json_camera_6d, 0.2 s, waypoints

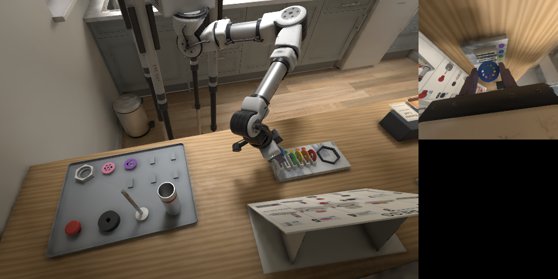R 233 46 672, 62 39 68, -23 -74 63, 45. Base. Camera 1533, -1 -62 -78
{"arm": {"position": [0.233, 0.046, 0.672], "rotation": [-0.752, 0.545, 0.372, -0.229, -0.744, 0.628], "gripper": 0.045}, "base": [0.000, 0.000, 0.000]}

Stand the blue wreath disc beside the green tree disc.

{"arm": {"position": [0.260, 0.050, 0.680], "rotation": [-0.691, 0.555, 0.462, -0.199, -0.761, 0.617], "gripper": 0.035}, "base": [0.000, 0.000, 0.000]}
